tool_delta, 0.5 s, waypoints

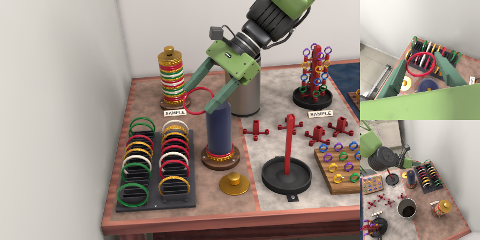R -6 452 731, -73 61 -32, -53 -21 82, 68. Base. Camera 1515, -6 57 82, 100 10 0

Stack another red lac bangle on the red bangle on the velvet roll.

R446510462479540538497 B500500500
